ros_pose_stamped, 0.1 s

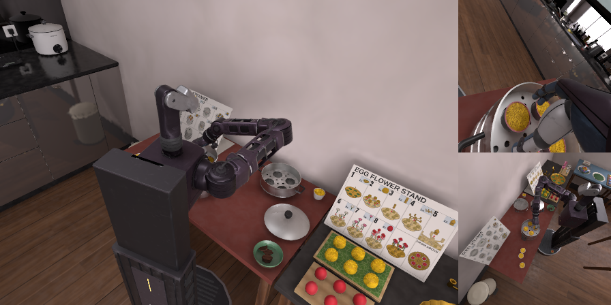R 349 75 221, 1 0 -100, -24 97 -1, 70, tips 13 -2 105, 20 82 105, 5 80 106, -8 35 48, -19 35 44. Base. Camera -544 -418 1044, 74 28 -61, 39 -92 4
pose: {position: {x: 0.3493, y: 0.0747, z: 0.2209}, orientation: {x: -0.121, y: 0.993, z: -0.002, w: 0.004}}
gripper: {position: 0.0704}
thumb: {thumb_x: 0.0127, thumb_y: -0.0022, thumb_z: 0.1049}
index: {index_x: 0.0200, index_y: 0.0815, index_z: 0.1055}
middle: {middle_x: 0.0051, middle_y: 0.0800, middle_z: 0.1058}
ring: {ring_x: -0.0085, ring_y: 0.0350, ring_z: 0.0483}
little: {little_x: -0.0185, little_y: 0.0348, little_z: 0.0437}
base: {forward: 0.0000, left: 0.0000, turn_left: 0.000}

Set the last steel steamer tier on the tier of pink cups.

pose: {position: {x: 0.3728, y: 0.0378, z: 0.2367}, orientation: {x: -0.055, y: 0.998, z: -0.002, w: 0.003}}
gripper: {position: 0.0787}
thumb: {thumb_x: 0.0127, thumb_y: -0.0062, thumb_z: 0.1049}
index: {index_x: 0.0200, index_y: 0.0845, index_z: 0.1055}
middle: {middle_x: 0.0051, middle_y: 0.0846, middle_z: 0.1057}
ring: {ring_x: -0.0085, ring_y: 0.0347, ring_z: 0.0509}
little: {little_x: -0.0175, little_y: 0.0328, little_z: 0.0487}
base: {forward: 0.0000, left: -0.0001, turn_left: 0.000}
